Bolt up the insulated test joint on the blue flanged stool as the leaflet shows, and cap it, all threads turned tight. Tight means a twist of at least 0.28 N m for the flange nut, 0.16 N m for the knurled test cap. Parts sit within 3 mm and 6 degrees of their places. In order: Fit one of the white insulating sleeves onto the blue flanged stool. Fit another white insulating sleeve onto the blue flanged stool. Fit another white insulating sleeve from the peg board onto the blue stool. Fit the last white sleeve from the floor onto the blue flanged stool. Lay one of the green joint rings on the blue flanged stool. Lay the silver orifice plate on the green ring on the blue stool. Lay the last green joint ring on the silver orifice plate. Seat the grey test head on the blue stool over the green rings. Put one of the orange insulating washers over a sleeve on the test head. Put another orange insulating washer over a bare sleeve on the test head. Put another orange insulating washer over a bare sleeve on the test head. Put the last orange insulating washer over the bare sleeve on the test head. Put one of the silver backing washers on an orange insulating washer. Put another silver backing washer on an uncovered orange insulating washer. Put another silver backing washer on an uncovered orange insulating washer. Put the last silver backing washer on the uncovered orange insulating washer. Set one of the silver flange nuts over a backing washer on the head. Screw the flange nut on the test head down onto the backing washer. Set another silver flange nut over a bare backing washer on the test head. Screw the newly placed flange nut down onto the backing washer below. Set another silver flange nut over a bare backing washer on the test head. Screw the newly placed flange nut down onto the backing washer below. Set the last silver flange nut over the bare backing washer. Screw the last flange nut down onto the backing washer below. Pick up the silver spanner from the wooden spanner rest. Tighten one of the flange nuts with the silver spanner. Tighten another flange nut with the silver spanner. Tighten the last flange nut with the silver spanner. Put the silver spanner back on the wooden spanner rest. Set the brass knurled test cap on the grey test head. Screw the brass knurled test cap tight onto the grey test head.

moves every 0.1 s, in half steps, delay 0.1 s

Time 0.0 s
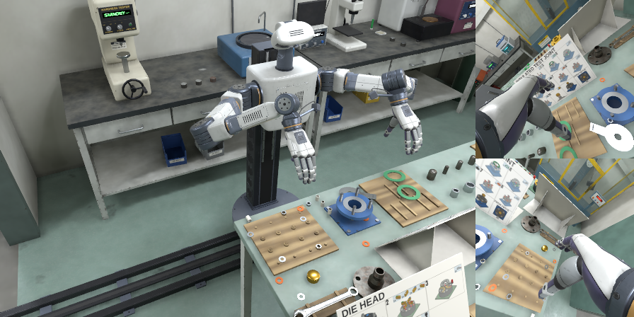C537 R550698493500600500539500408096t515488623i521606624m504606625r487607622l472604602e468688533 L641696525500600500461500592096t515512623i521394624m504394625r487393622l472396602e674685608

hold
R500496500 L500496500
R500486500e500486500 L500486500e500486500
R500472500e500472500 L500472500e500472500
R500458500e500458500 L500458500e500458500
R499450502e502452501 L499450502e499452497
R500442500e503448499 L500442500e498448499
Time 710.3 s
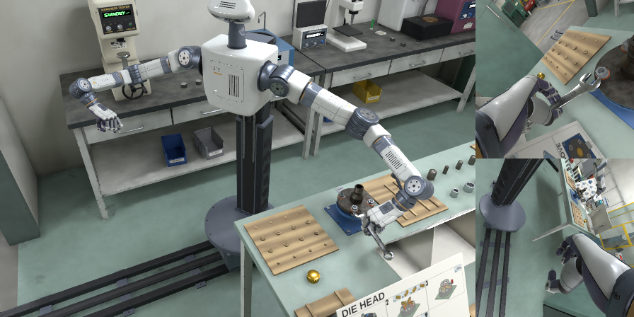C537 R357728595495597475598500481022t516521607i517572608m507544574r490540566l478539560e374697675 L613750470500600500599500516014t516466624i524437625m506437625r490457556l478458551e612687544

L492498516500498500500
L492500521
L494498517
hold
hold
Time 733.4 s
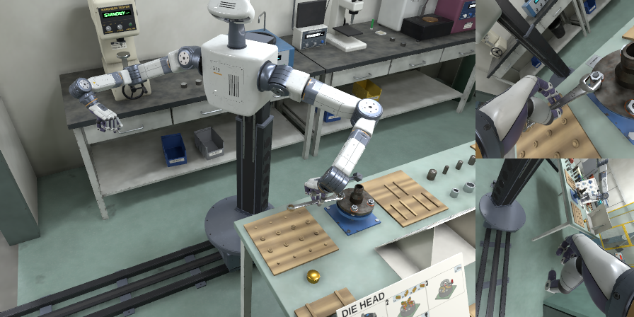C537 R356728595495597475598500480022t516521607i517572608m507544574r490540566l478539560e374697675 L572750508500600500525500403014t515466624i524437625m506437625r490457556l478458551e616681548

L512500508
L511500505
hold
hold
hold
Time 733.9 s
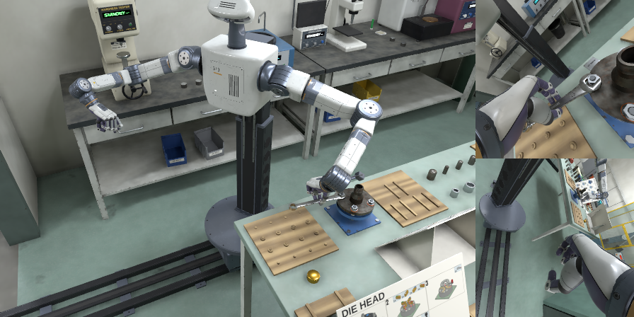C537 R357728595495597475598500481022t516521607i517572608m507544574r490540566l478539560e374697675 L574750509500600500525500403014t515466624i524437625m506437625r490457556l478458551e616683550

hold
L497498512500512500500
L494498522500522500500t502479492i498513496m500510496
L493498519500520500500
L497500512502510501500i498510496m500506497
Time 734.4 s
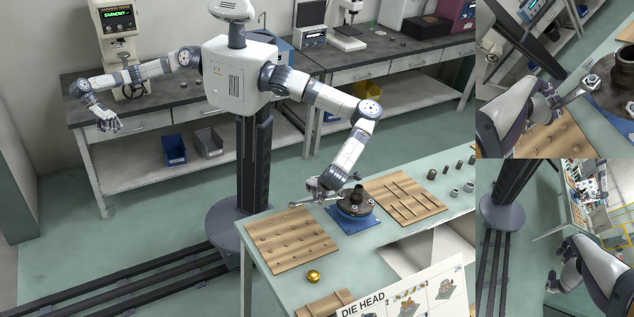C537 R357728595495597476598500481022t516521607i517572608m507544574r490540566l478539560e374697675 L573750510500600499516499401014t516470625i523440625m506441624r490457556l478458551e617682550

Lt501475491m500504499
hold
hold
L497500512500504500500
L496500513500508500500
L496498513i499508498
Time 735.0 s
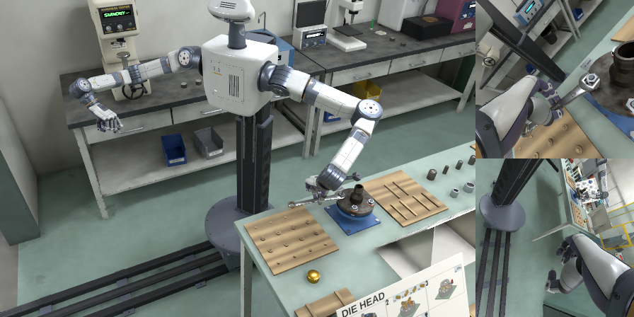C537 R357728595495597476598500481022t516521607i517572608m507544574r490540566l478539560e374697675 L573750511500600499512499401015t516470625i523440624m506441624r490457556l478458551e617682550

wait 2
L497500512m500503498
Lt500474491
L496500513502504501500
L497500516502508501500t499474491
L496500518502508501500m500502499
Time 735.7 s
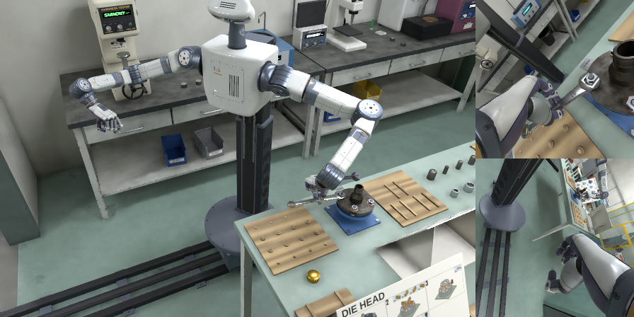C537 R357728595495597476598500481022t516521607i517572608m507544574r490540566l478539560e374697675 L573750511500600499509499400015t516471625i522440625m506441624r490457556l478458551e617682550

Li500507497
hold
hold
L498500514503506499500
L496500518503510499500
Lt499473490m500501500
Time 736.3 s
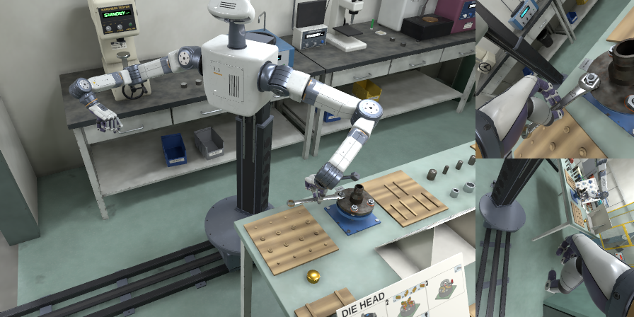C537 R357728595495597476598500480022t516521607i517572608m507544574r490540566l478539560e374697675 L573750512500600499505499400015t516471625i523440624m506441624r490457556l478458551e617682550

hold
hold
L498498508504496502500
L498498504502490501500t498473490
L499500497502484501500
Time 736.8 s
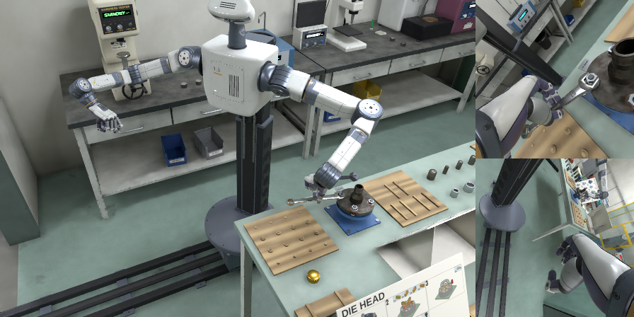C537 R357728595495597476598500481022t516521607i517572608m507544574r490540566l478539560e374697675 L573750512500600500506500400015t515470625i524439624m506440624r490457556l478458551e617682550

L500500491502480501500m500503499
L498500490502484501500t500474490
L494498490500490500500t501476491i498510497m500506498e499490493
L491498491500494500500
L489498490t500478491m499509496
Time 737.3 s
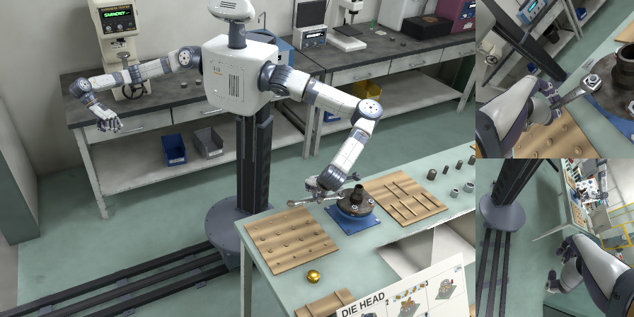C537 R357728595495597475598500481022t516521607i517572608m507544574r490540566l478539560e374697675 L573750510500600501518501402014t514466624i523437625m507437626r490457556l478458551e616681548

hold
hold
hold
hold
L493498497
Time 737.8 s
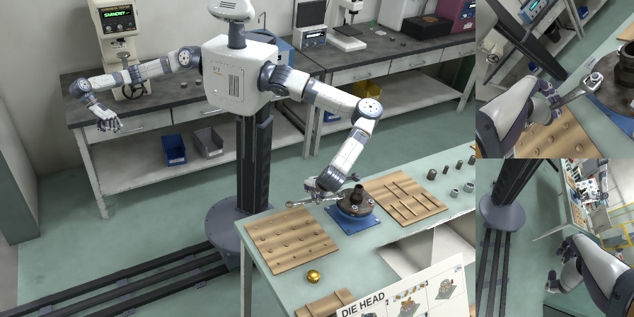C537 R357728595495597475598500481022t516521607i517572608m507544574r490540566l478539560e374697675 L572750510500600501518501402014t514466624i523437625m506437625r490457556l478458551e616680547

L486498491t502479492i499512496
L481498489
L483498490498502499500
L489498495
hold
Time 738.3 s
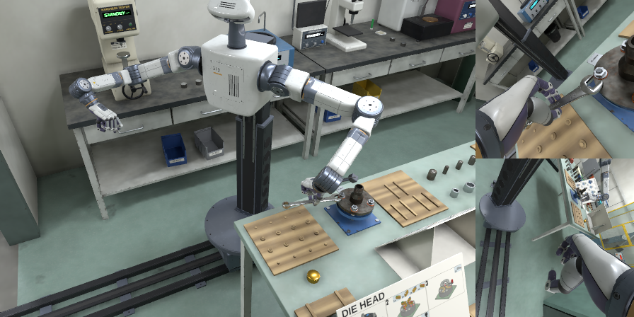C537 R356728595495597476598500480022t516521607i517572608m507544574r490540566l478539560e374697675 L569750508501600500517500402014t513466624i524437625m506436625r490457556l478458551e614675543

hold
L500500500
hold
hold
Lt504479492m500510496
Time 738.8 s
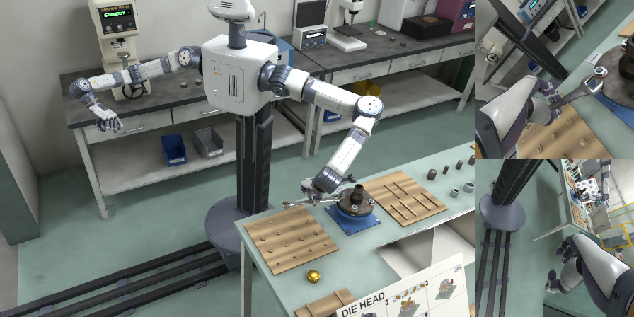C537 R356728595495597475598500480022t516521607i517572608m507544574r490540566l478539560e374697675 L569750508500600500517500402014t513466624i524437625m506436625r490457556l478458551e614674542

hold
hold
L504498502501492503500
L507498503501486503500
L512500508500486500500
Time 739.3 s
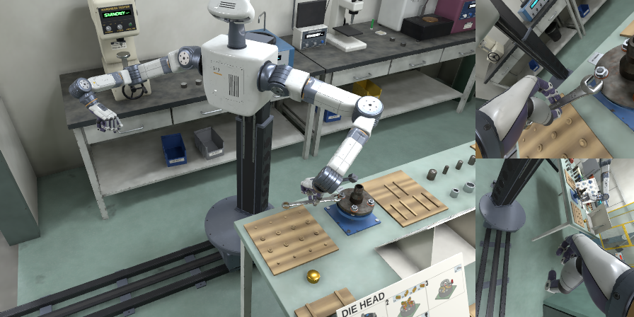C537 R356728595495597475598500481022t516521607i517572608m507544574r490540566l478539560e374697675 L569750508499600500520500402014t514466624i524437625m507436625r490457556l478458551e614676543

L512498508
L510498507500498500500
L509498504
L507500503
Lt505479492
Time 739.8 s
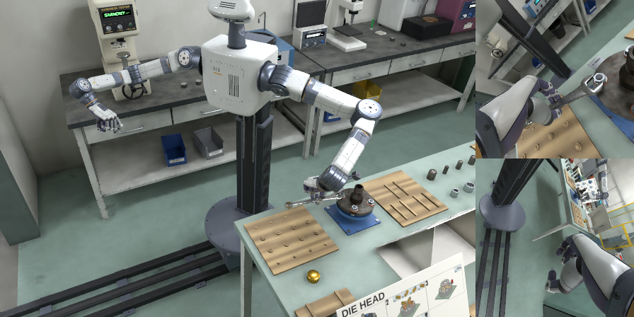C537 R356728595495597475598500480022t516521607i517572608m507544574r490540566l478539560e374697675 L571750509499600500525500403014t514466624i524437625m507436625r490457556l478458551e616682549

hold
hold
hold
L504498502
L507498503
L510500507
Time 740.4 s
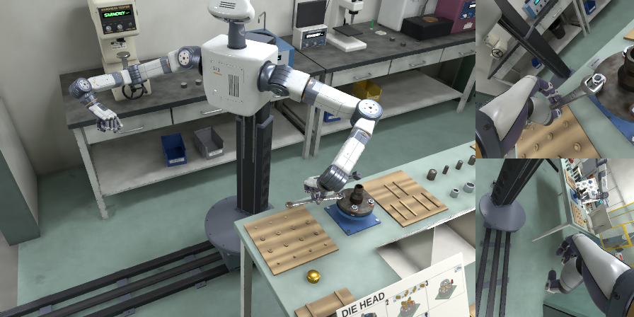C537 R356728595495597475598500481022t516521607i517572608m507544574r490540566l478539560e374697675 L572750509499600500525500403014t514466624i524437625m507436625r490457556l478458551e616682549

L511500505
L509500504
hold
hold
Lt506479492i497512496m499511496
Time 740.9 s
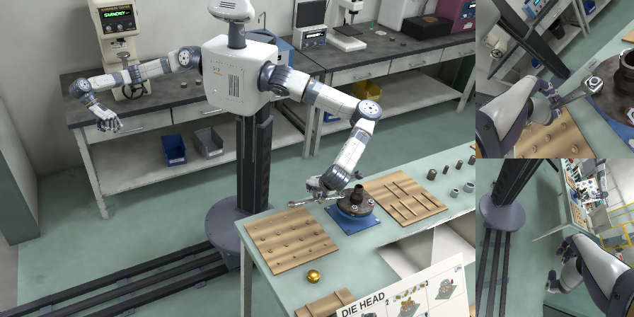C537 R356728595495597475598500481022t516521607i517572608m507544574r490540566l478539560e374697675 L574750510499600500525500403014t515466624i523437625m507437625r490457556l478458551e617684551

hold
L497498505500504500500t507470486i497517493m499515493
L495498515500516500500t507467484i498518493m499517492
L496498518500520500500t507466484i498519493m499517492
Lt507465483i498518493
L498500508i497516494m499513494
Lt506463482
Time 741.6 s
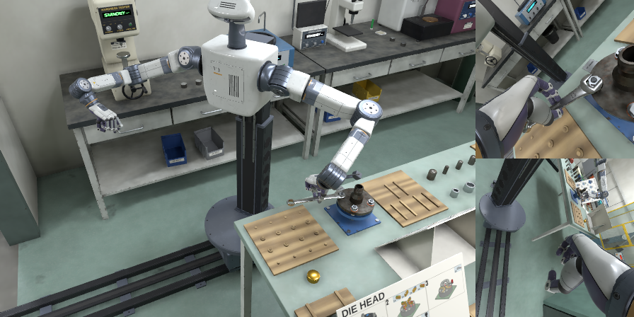C537 R356728595495597476598500480022t516521607i517572608m507544574r490540566l478539560e374697675 L573750512499600500515500401014t516469625i524440624m507440624r490457556l478458551e617683551

hold
L498500508
L497500512500504500500
L498498514500508500500
hold
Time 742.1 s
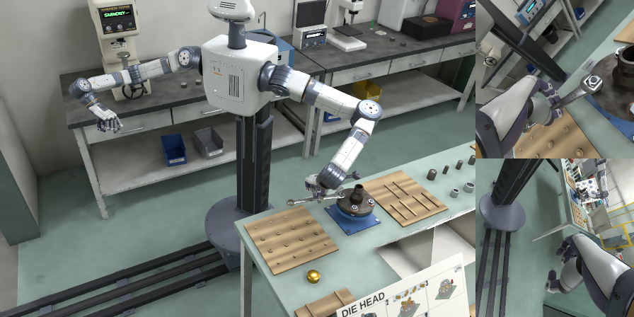C537 R357728595495597476598500481022t516521607i517572608m507544574r490540566l478539560e374697675 L573750512500600499514499401014t516469625i523440625m507440624r490457556l478458551e617684552

hold
hold
L498502514503506499500
L497502516503508499500
L497500516502508501500
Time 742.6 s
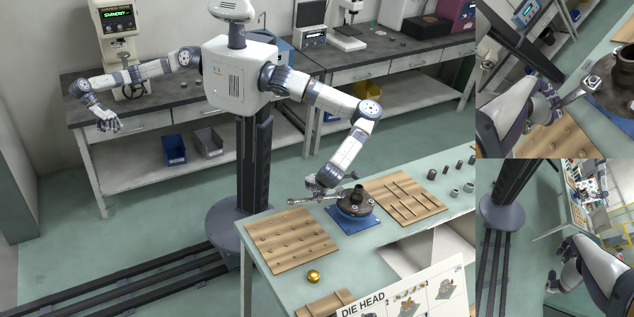C537 R357728595495597476598500480022t516521607i517572608m507544574r490540566l478539560e374697675 L573750513500600499509499400014t517470625i522441624m507441624r490457556l478458551e617683551

Lt504461482i499513495m498510496
hold
hold
L498500517503504499500e502494501
L498500519503508499500
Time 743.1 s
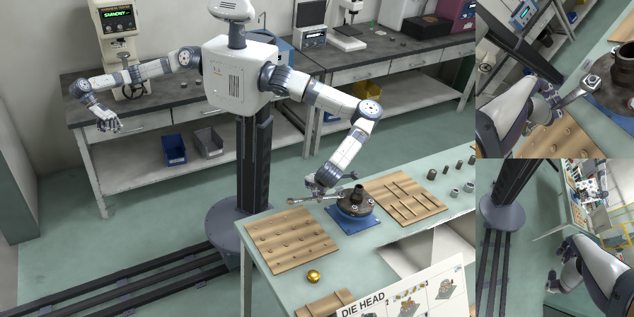C537 R357728595495597476598500481022t516521607i517572608m507544574r490540566l478539560e374697675 L573750513500600499506499400014t517470625i524441624m505442624r490457556l478458551e617683551

L498500519
hold
hold
hold
L499502506504490502500t503460482m500508496
L501502498504480502500
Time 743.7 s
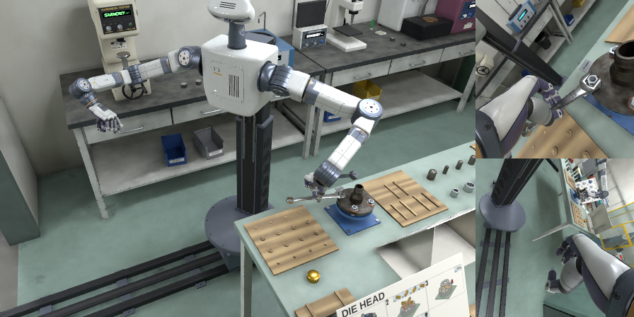C537 R357728595495597476598500480022t516521607i517572608m507544574r490540566l478539560e374697675 L573750514500600499504499400014t516470625i524441624m505442624r490457556l478458551e617682551

L501500498502482501500
Lt504461481m500511494
hold
L498500504
hold
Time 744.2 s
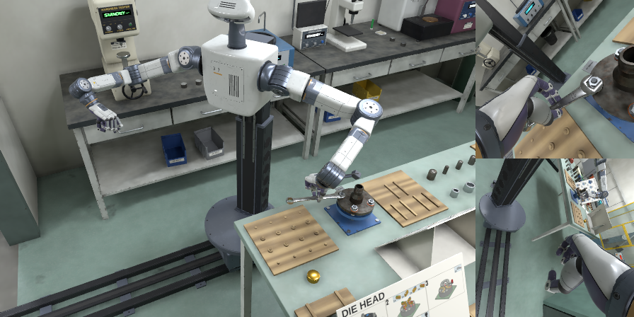C537 R357728595495597475598500481022t516521607i517572608m507544574r490540566l478539560e374697675 L573750513500600500513500401014t514468624i524439625m506439625r490457556l478458551e617683552

Lt504466485i497513495m500511495
Lt504469486i498512495m500510495
Lt504470488i498511496m500509496
Lt504472488
Lt503473489i498510496m499508496
Lm499508497
Lt503474490i499510497
L498500504
L498500499500494500500t503475491i499510497
L500500496500490500500m500508497
L497498492500490500500
